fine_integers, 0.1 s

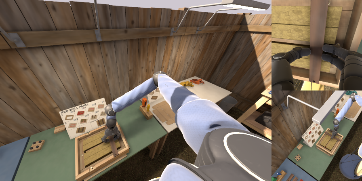R 588 -34 77, 2 16 -99, 1 -99 -16, 32, tips 0 -29 159, 15 26 160, -15 26 160. Base. Camera 135 -46 935, 71 -38 -60, -47 -88 0
58760,-3383,7715,-29827,-169,-246,3209,0,-2896,15944,1517,2563,15997,-1517,2564,15972,0,0,0

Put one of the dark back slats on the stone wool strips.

58784,-3402,7728,-29833,-170,-262,1713,0,-2996,15944,1517,2463,15997,-1517,2464,15972,-2,1,1
